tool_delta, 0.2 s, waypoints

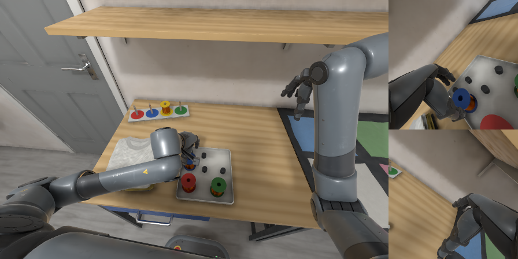R 325 310 384, 0 100 0, 15 0 99, 96, tips 17 -13 122, 29 106 123, 6 107 125, -18 107 121. L -18 507 317, 0 100 0, -41 0 -91, 71, tips 16 -3 123, 28 -91 125, 6 -91 124, -13 -40 66. Base. Head 9 49. Camera 1403, 0 75 66, 100 0 0

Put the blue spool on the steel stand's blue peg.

R500500500 L500502508501500500499t500500500i500501500m500501500r500500500 B500500500 E501500
